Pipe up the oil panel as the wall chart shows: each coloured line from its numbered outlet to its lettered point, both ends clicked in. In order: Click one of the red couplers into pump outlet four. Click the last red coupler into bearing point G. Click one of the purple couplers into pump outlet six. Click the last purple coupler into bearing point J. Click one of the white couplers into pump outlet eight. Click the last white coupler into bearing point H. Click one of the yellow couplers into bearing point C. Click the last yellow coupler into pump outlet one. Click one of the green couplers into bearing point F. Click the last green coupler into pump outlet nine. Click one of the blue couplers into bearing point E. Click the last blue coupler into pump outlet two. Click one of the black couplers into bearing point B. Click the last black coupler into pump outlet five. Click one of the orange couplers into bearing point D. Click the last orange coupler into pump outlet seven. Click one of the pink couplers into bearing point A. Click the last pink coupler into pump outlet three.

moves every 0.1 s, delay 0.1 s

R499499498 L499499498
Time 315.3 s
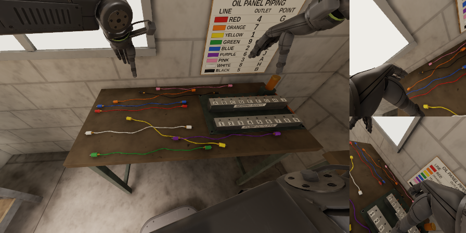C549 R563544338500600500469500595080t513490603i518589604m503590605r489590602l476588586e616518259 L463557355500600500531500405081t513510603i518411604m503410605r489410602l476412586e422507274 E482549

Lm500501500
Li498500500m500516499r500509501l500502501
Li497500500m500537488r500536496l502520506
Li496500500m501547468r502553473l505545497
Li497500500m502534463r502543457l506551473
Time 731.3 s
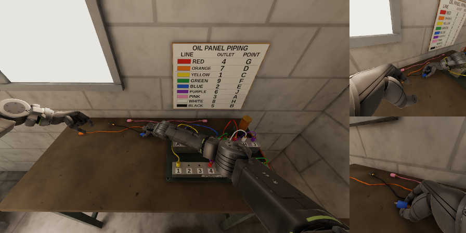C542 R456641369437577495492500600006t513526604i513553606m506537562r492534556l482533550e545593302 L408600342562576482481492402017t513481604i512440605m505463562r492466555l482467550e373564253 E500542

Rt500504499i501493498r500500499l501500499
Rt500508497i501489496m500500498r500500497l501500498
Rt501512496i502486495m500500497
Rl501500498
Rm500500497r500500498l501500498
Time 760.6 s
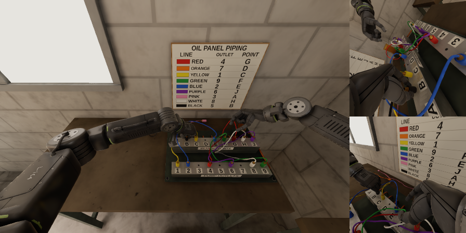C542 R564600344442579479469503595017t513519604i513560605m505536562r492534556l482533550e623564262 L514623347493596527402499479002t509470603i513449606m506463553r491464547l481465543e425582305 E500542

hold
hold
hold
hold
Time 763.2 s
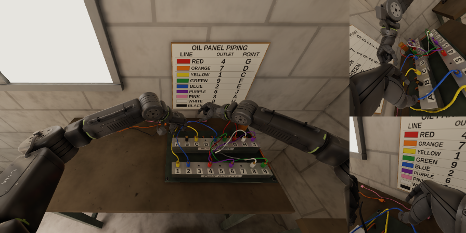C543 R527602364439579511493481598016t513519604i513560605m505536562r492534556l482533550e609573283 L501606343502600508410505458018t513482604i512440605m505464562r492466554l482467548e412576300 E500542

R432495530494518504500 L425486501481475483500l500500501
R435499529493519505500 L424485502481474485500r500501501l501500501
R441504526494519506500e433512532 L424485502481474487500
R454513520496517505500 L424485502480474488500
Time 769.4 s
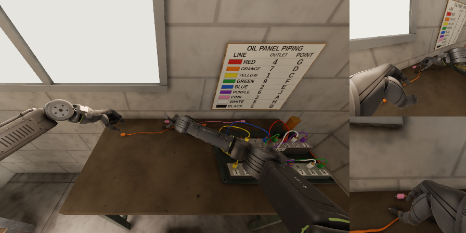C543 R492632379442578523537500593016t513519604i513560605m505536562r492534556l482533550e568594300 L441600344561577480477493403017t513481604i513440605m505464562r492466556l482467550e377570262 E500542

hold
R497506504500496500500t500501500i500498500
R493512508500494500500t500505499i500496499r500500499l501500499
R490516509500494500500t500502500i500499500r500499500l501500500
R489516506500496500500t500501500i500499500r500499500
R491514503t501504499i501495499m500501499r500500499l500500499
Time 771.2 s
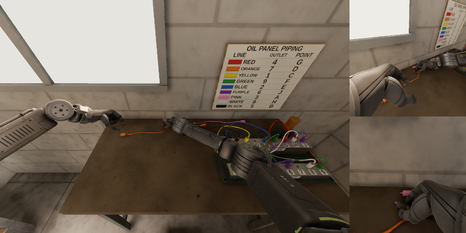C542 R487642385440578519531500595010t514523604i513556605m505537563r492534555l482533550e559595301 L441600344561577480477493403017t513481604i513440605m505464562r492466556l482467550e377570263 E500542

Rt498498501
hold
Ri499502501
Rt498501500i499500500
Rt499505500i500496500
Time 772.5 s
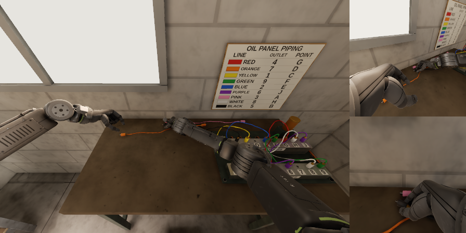C542 R487642385440578520531500595004t514528604i513552605m505537561r492534554l482533549e559595301 L441600344561577480477493403017t513481604i513440605m505464562r492466556l482467550e377570263 E500542

Rt500512496m500500497l501500498
Rr500500498
Rm500500497r500500498l500500498
hold
Rm500500497r500500498l500500498
R501495498499498498500
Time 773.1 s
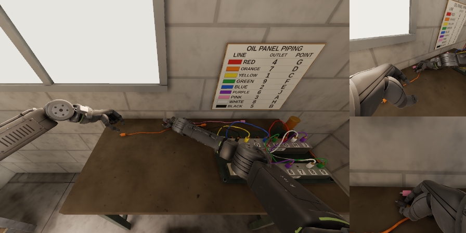C542 R487642385440578520531500595003t515528604i514552605m505537557r492534551l482533546e559595301 L441600344561577480477493403017t513481604i513440605m505464562r492466556l482467550e377570263 E500542

R503481497498493495500t499510497i501490497m500500498r500500498l500501498e510482508
R506464493498488491500m500500498r500501498e519471512
R510451487498483489500t501508498i501491498m500501498e527463513
R514446480499480488500t502509497i501491497l500501499
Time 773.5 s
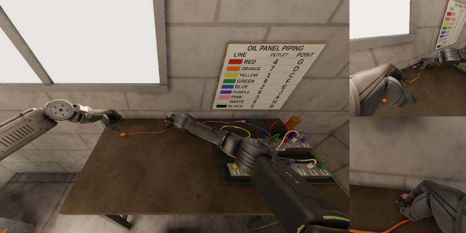C543 R489633383445583512520499598004t513529604i513552605m505537553r492534548l482534544e565588303 L442600344561577480477493403017t513481604i513440605m505464562r492466556l482467550e377570262 E500542

R517445473499479488500r499501499
R519446468500478488500
R522449463500477489500r500501499
R527451460501477489500
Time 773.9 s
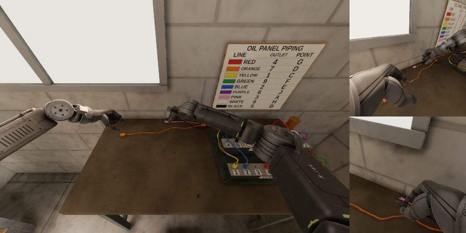C543 R495616373455590500496498600004t514529604i513552605m505538553r491535547l482535543e577576304 L441600344561577480477493403017t513481604i513440605m505464562r492466556l482467550e377570262 E500542

R532454458502478489500e543467489
R537458458503478489500e545468484
R542462459503479489500
R547466460503479488500
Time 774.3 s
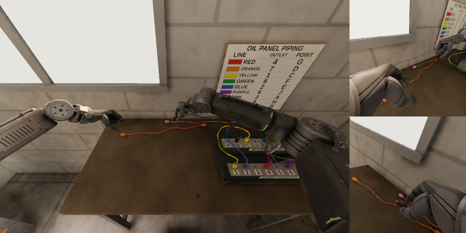C543 R506602360468595494472496596004t514529604i513552605m505538553r492535547l482535543e592566300 L441600344561577480477493403017t513481604i513440605m505464562r492466556l482467550e377570262 E500542

R551469462504480488500
R553472463505481488500
R556476465506481488500
R558480467507482487500
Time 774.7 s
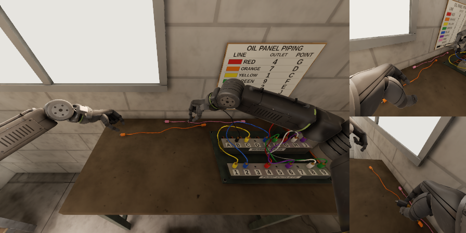C543 R524592348482598495451496587004t514529604i513552605m505538553r492535547l482535543e606560289 L441600344561577480477493403017t513481604i513440605m505464562r492466556l482467550e377570262 E500542

R561486469508482487500
R563491472509482487500
R564495474510482487500
R565500476511483487500
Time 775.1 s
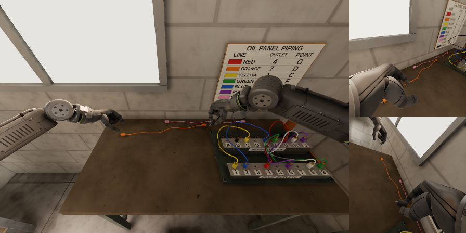C542 R544589339497600503434496575004t514529604i513552605m505538553r492535547l482535543e619558273 L441600344561577480477493403017t513481604i513440605m505464562r492466556l482467550e377570262 E500542

R566504478512483487500
R566507480513484487500
R566510481514484488500t502508498r499501500
R566511480515485489500
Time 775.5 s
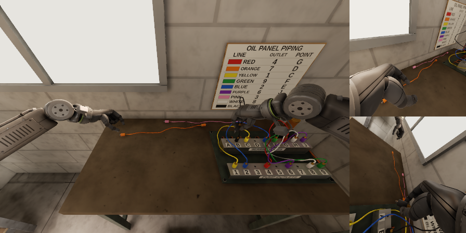C542 R564590334508598517422496562004t514529604i513552605m505538553r492535547l482535543e625557259 L441600344561577480477493403017t513481604i513440605m505464562r492466556l482467550e377570263 E500542

R565512477516485489500t501505499i500494499
R564512474516486489500t501504499i500496499m500499502r500500501l500500501
R562511470517486490500m500499503r500499502l500499502e500493434
R559513466517486491500t500504499r500499503e495495436
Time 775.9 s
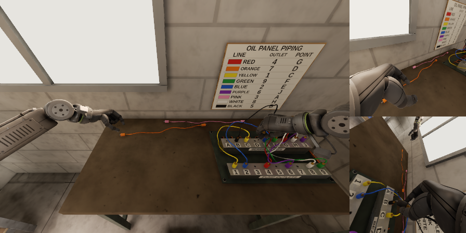C542 R588595326515591539411496545004t515528604i513553605m505537554r491536548l482535544e629554231 L441600344561577480477493403017t513481604i513440605m505464562r492466556l482467550e377570263 E500542

R554516464518486491500m500500502l501499502e491500438
R547523466518486492500e490506447
R537533472518486493500
R527541482517485494500
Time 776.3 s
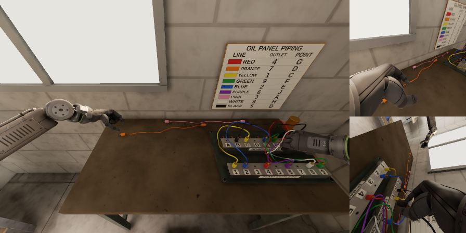C542 R605602316515579559405496529004t515528605i513553605m506537556r491535550l482534546e626556212 L441600345561577480477493403017t513481604i513440605m505464562r492466556l482467550e377570263 E500542

R519547491516485495500
R512547497514485496500
R507541500511488498500
R503532500509490498500t500506499i501494499
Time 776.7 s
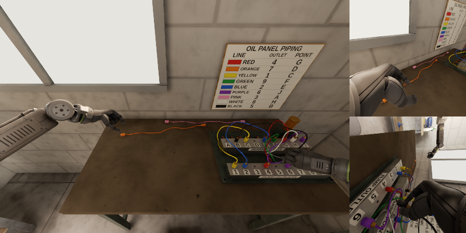C542 R609617314507568573401496513004t515528605i513553605m506537556r491535550l482534546e625564211 L441600345561577480477493403017t513481604i513440605m505464562r492466556l482467550e377570263 E500542

R501523501506493499500t500507498
R501515500504495499500t500505499r500500499l500501499
R500508500t500504499i501495499
Rr501500500l501500500
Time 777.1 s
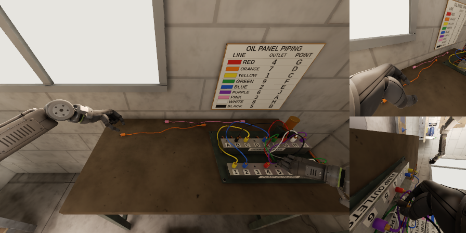C542 R610623315502563578400496506004t514528605i513553606m506537556r491535550l482534545e625567213 L441600345561577480477493403017t513481604i513440605m505464562r492466556l482467550e377570263 E500542

Rr500500501l501500501
Ri500495498m500500501
hold
hold
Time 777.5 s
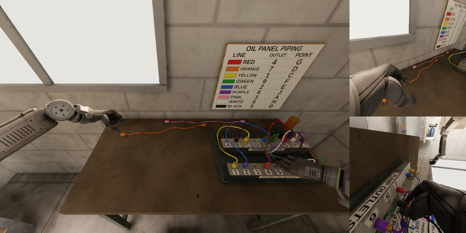C542 R610623315502563577400496506004t514528605i513553605m506537557r491535551l482534546e625567213 L441600345561577480477493403017t513481604i513440605m505464562r492466556l482467550e377570263 E500542

hold
hold
hold
hold
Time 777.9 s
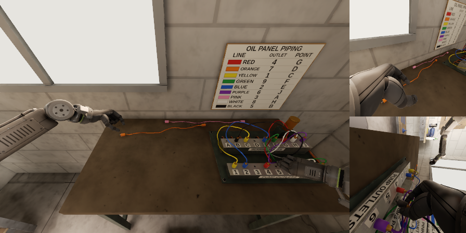C542 R610623315502563577400496506004t514528605i513553605m506537557r491535551l482534546e625567213 L441600345561577480477493403017t513481604i513440605m505464562r492466556l482467550e377570263 E500542

R499500499
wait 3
R499502500500500495500
R499504501500500491500t500505498
R499506502499500488500t500506498i501495499
R499506502499500488500m500500499
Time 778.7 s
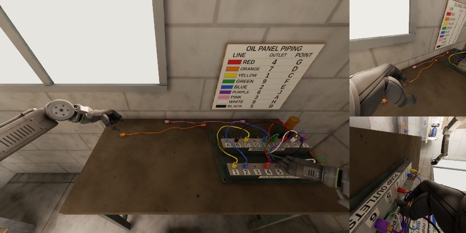C542 R610624315506563577400502506004t514528604i513552605m506537557r491535551l482534546e626566214 L441600345561577480477493403017t513481604i513440605m505464562r492466556l482467550e377570263 E500542

R499506502499500491500t499506499r500500499
R499506501
R499505500
R500505500499500499500
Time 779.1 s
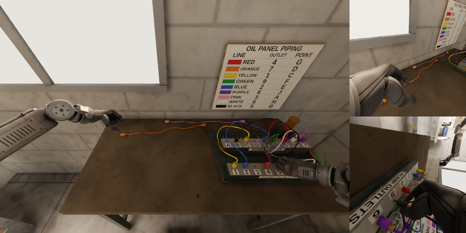C542 R610627316512563577401512506004t513528605i513553605m506537556r491535550l482534546e626564216 L441600345561577480477493403017t513481604i513440605m505464562r492466556l482467550e377570263 E500542

R500502500493501500500
R500500501487502500500
R500499501482503501500t501507498i501492498l500500499
R500499502480503501500t501509497m500500499r500500499
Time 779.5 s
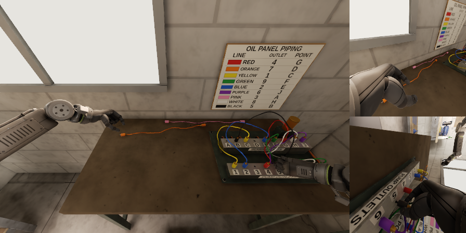C542 R610627316513569571401513506004t512528605i513553605m506537556r491535550l482534546e628561220 L441600345561577480477493403017t513481604i513440605m505464562r492466556l482467550e377570263 E500542

R500499501479503501500t501510497i501490497m500501498r500500498l500500498
R500499501479503501500t501511497i502489497
R500499501479503501500t502512496i502488496m500501498r500501498
R500499502479503501500i502487496l500501499
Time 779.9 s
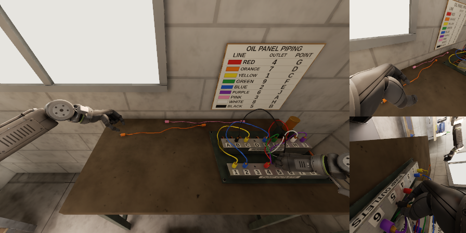C542 R610627316514582555401512506004t512529605i513552605m506538555r492535548l482534544e629559225 L441600345561577480477493403017t513481604i513440605m505464562r492466556l482467550e377570263 E500542

R500499502479503501500t502513496
R500499501480502501500m500500499
R500500500486502501500
R500500499492501500500
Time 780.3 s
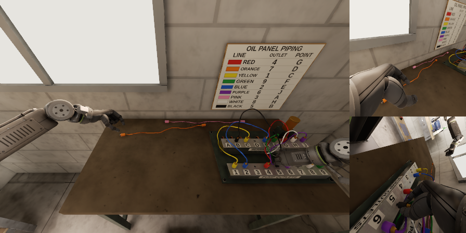C542 R610627317514594532401512506004t512529605i513552605m506538553r492536547l482535543e629559235 L441600344561577480477493403017t513481604i513440605m505464562r492466556l482467550e377570263 E500542

hold
hold
hold
hold
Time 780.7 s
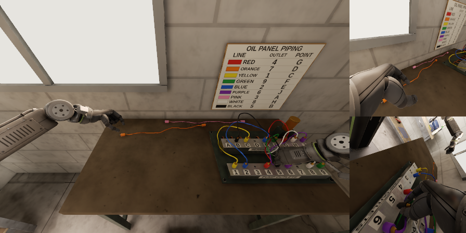C542 R610627317514595528401513506004t512529605i513552605m506538553r492536547l482535543e629559236 L441600344561577480477493403017t513481604i513440605m505464562r492466556l482467550e377570263 E500542

hold
hold
hold
hold
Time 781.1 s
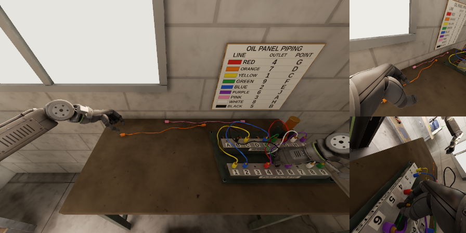C542 R610627317514595528401513506004t512529605i513552605m506538553r492536547l482535543e629559236 L441600344561577480477493403017t513481604i513440605m505464562r492466556l482467550e377570263 E500542

hold
hold
hold
hold
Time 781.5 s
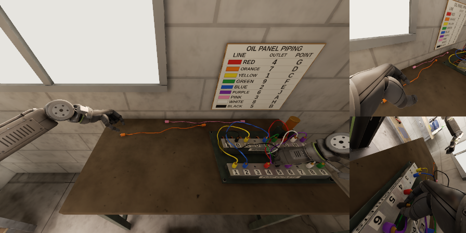C542 R610627317514595527401513506004t512529605i513552605m506538553r492536547l482535543e629559236 L441600344561577480477493403017t513481604i513440605m505464562r492466556l482467550e377570263 E500542

hold
hold
hold
hold
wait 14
